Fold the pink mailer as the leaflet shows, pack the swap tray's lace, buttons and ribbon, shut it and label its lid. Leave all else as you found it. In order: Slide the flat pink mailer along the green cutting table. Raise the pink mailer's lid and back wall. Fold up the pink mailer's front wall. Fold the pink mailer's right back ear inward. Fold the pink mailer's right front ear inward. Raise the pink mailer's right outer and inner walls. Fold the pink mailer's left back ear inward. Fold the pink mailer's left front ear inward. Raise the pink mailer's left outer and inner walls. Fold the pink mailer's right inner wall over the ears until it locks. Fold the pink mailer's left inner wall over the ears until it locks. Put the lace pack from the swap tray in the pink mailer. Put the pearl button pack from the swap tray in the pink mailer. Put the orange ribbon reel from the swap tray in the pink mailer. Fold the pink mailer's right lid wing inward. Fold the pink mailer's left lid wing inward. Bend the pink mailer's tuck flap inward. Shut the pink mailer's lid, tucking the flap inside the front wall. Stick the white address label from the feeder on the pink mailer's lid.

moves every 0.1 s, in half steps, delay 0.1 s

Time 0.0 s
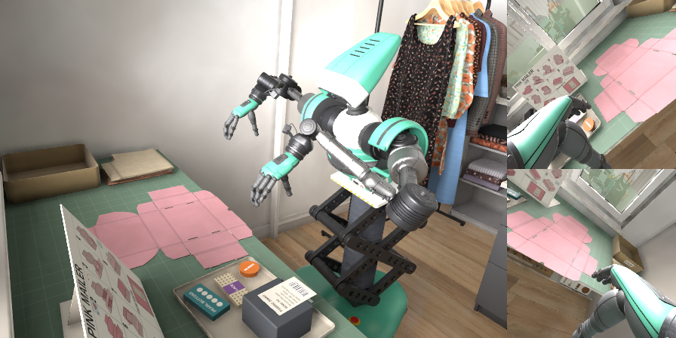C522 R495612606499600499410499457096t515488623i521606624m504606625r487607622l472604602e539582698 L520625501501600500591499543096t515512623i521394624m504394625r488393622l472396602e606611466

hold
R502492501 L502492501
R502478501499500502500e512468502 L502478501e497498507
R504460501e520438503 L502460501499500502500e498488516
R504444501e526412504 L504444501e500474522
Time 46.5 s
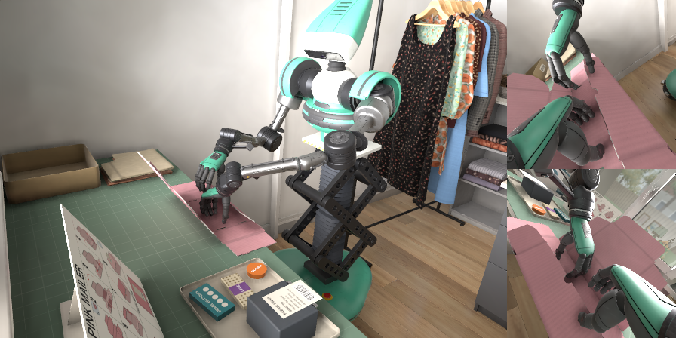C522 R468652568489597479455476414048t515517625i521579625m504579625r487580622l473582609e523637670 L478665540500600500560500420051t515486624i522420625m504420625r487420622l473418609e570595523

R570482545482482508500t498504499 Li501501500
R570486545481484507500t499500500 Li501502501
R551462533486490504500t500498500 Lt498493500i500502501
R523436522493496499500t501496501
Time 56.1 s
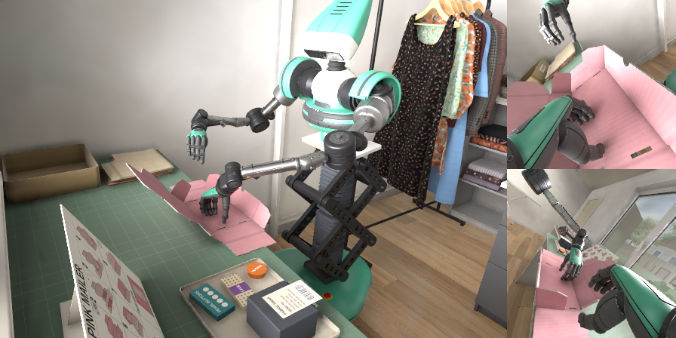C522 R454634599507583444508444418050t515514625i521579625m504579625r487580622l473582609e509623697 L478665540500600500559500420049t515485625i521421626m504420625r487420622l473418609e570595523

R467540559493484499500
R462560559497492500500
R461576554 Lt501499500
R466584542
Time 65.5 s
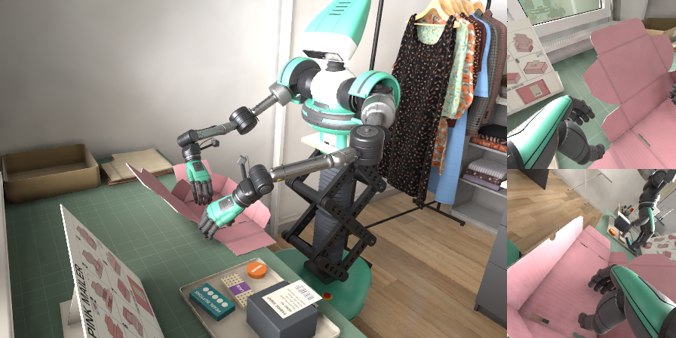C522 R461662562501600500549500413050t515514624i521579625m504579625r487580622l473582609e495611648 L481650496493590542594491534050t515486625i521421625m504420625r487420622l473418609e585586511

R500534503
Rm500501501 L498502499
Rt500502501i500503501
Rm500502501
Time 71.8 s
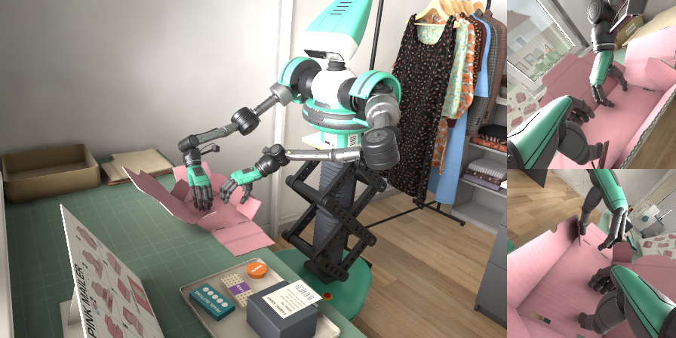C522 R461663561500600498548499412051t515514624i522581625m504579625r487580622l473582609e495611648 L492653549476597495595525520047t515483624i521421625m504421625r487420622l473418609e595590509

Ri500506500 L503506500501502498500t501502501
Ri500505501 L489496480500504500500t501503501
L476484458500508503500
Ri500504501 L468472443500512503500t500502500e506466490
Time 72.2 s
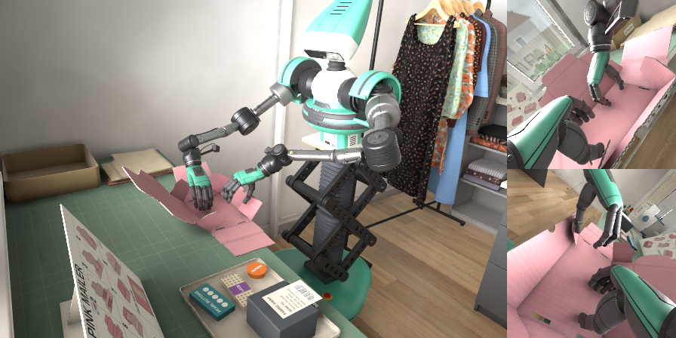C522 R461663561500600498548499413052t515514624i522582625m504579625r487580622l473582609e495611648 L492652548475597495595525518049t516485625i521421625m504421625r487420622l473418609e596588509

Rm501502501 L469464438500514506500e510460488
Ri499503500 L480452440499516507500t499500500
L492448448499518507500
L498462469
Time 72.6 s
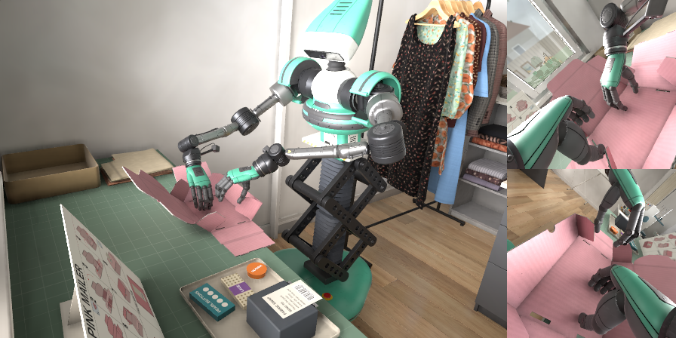C522 R461663561500600498549498413052t515514624i522581625m504579625r487580622l473582609e495611648 L488644537471596497595529508050t515486625i521421625m504421625r487420622l473418609e600580506

Ri499502500
hold
Ri499502501 L495504496
Rt497503500i499501501
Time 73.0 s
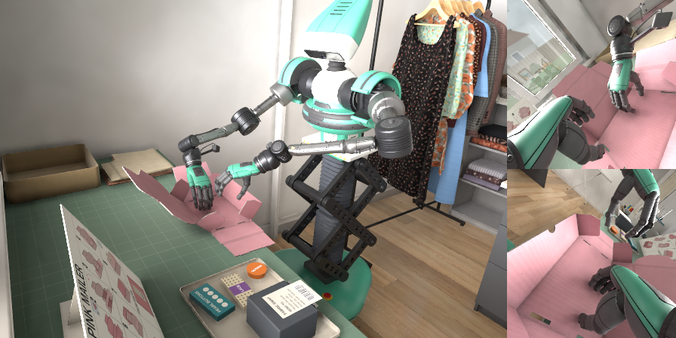C522 R461663561500600499549499413052t515514624i521581625m504579625r487580622l473582609e495611648 L488641534470595498595530505050t515486625i521421625m504421625r487420622l473418609e601579506

hold
hold
Ri500501500 L507502485502510504500
Rt497504500 L526498473504524511500
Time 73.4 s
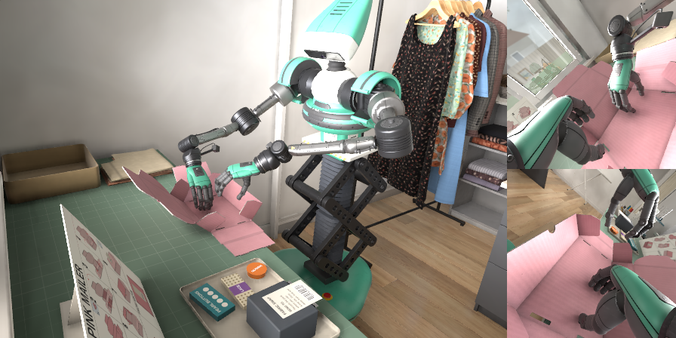C522 R461663561500600498549498413052t514514624i521581626m504579625r487580622l473582609e495611648 L488640534469595499595531503050t515486625i521421625m504421625r487420622l473418609e602579506

Ri499500500 L537494463505532515500
L535494466507530514500
Rt498504500m500503501 L528494468505528512500
Ri500500501 L526494467505526512500e493410502
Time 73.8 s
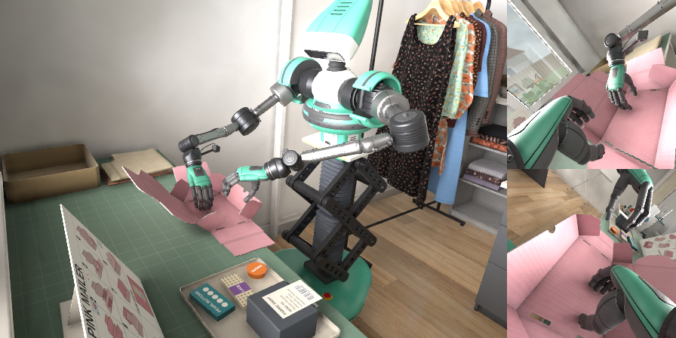C522 R462663561500600499549499413052t514513624i521580625m504579625r487580622l473582609e495611648 L496639528460591510590541485050t515486625i521421625m504421625r487420622l473418609e610570504

Ri500499501m500503501 L528492461504526514500
Rt498505500 L536494462505530512500
L540494460505534515500e505478504
Ri500498500 L541494459505536515500e511508499
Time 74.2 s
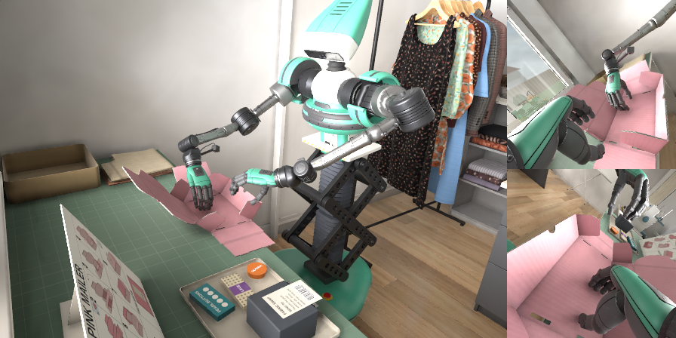C522 R461663561500600498549498413052t514514625i521581626m504579625r487580622l473582609e495611648 L503636522453586520580551469050t515486625i521421625m504421625r487420622l473418609e610558505

Rm499503501 L544498459507538514500e518526497
Rt499505500 L541500456507534514500e511534496
Ri500498500e500502503 L541516453506528511500e505542497
L537536448505520507500e501548498
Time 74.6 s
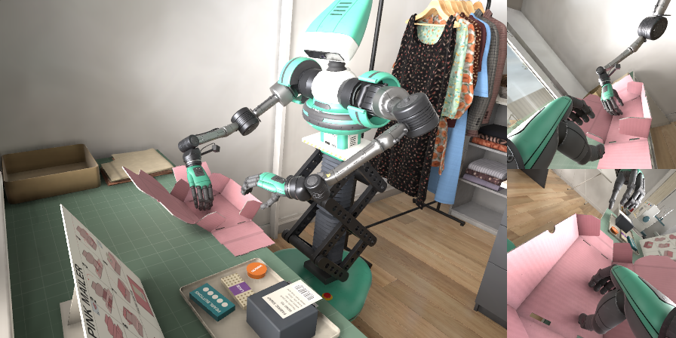C522 R462663561500600499549499413052t514513625i521580625m504579625r487580622l473582609e495611648 L512635514450580535565560454050t515486625i521421625m504421625r487420622l473418609e613564505

Ri500497500 L537558439e496558499
L534576439500504500500e493564502
Rt500506500 L526586449e486568504
L515588465e473562506
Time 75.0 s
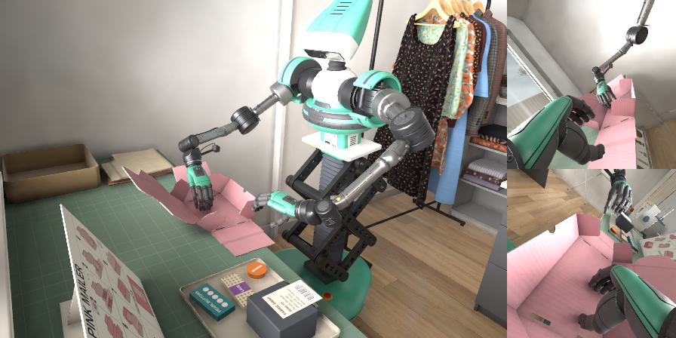C522 R462663561500600499549499413052t514513625i521580625m504579625r487580622l473582609e494610648 L519648503451579538562562451050t515486625i521421625m504421625r487420622l473418609e611576505

L504582483
Rt500507499 L495572496
L492566503
Ri500496500 L486552509
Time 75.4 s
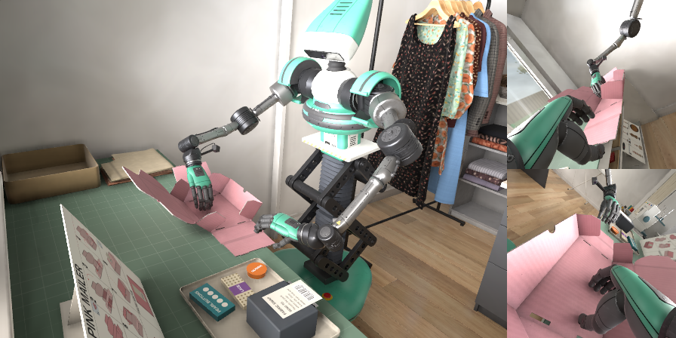C522 R462663561500600499549499413052t514513624i521580625m504579625r487580622l473582609e494611648 L520662502451579538562562451050t515486625i521421625m504421625r487420622l473418609e605586507

Rm500504501 L481532518
Rt501508500 L475516529
L471506536
Ri501495501 L475504532
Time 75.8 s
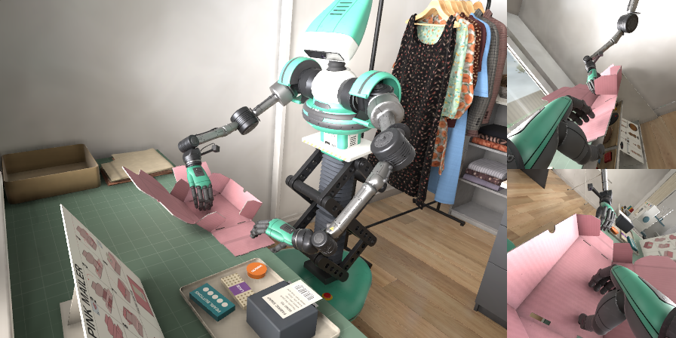C522 R462663561500600498549499413052t514513624i521580625m504579625r487580622l473582609e494611648 L517667506451579538562562451050t515486625i521421625m504421625r487420622l473418609e603588507

L486502517
Rm499504501
Ri500495500
Rt500508500 Lt500499499
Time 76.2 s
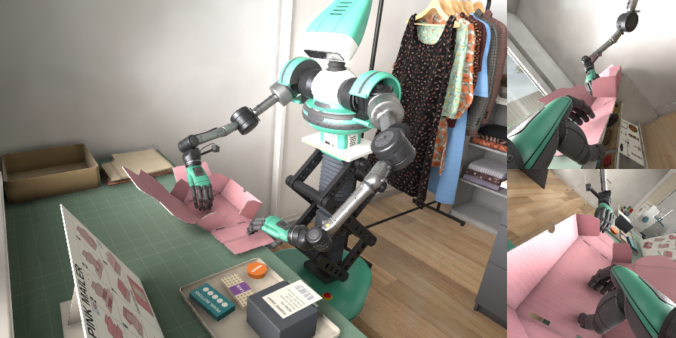C522 R461663561500600498549498413051t515514624i521580626m504581626r487580622l473582609e494611648 L515667510451579537562562451050t515486625i521421625m504421625r487420622l473418609e603588507

Rt500508499 L496500499
L494480500498500496500
Rm500502500 L492456501497502492500
Rm500501501 L489442504495502490500
L486440507492504491500
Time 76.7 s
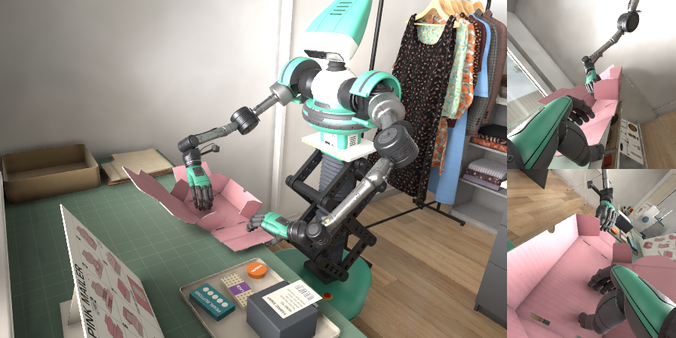C522 R461663561501600498549498413050t515515624i521580626m504581625r487580622l473582609e494611648 L514661510454581536563559450050t515486624i521421625m504421625r487420622l473418609e606582506

L484442510492504488500
Rt501506500i499495499 L480442514491504486500t500499501
Rt501505500m500501500 L473446522489504485500
L468450528486506483500e491460498
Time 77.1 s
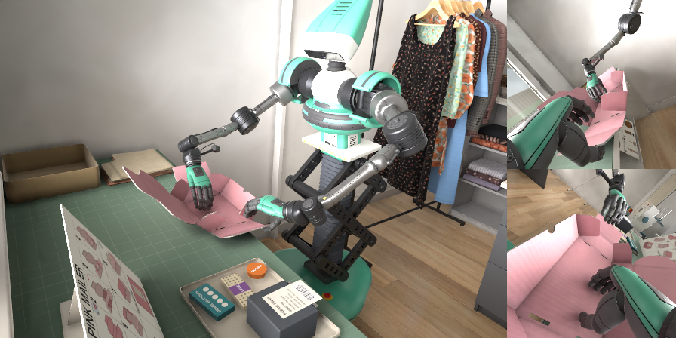C522 R462663561500600498549498413049t515516624i521579625m504580625r487580622l473582609e494611648 L512649512461586532567550445051t515487624i521421625m504421625r487420622l473418609e609573505

Rm500500501 L464452532485508481500t500498500e484464500
Rt501504500 L463454534485508481500e480464501
Rm501500501 L460460537486506483500e473466503
L457468537486506483500t500497500e461466506
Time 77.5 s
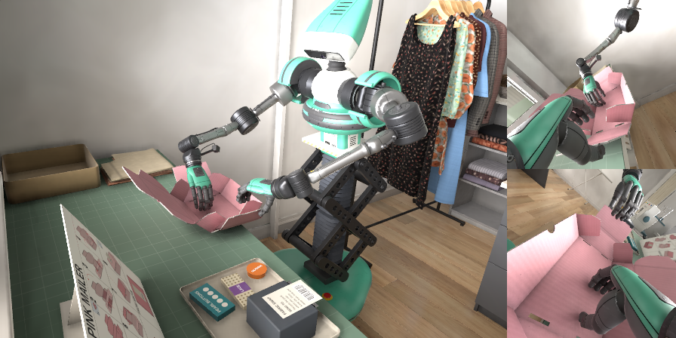C522 R462663561500600499549499413049t515516624i521578625m504580625r487580622l473582609e494611648 L506640519473593524569536437051t515487625i521421625m504421625r487420622l473418609e605566505

Rt501504501i500497501 L455472540485508484500e452466509
Rt501503501 L455474543485508484500e448470511
Ri500498501 L453480544488506487500e448472514
Rm500500501 L452488546489506488500t500498499e439472518
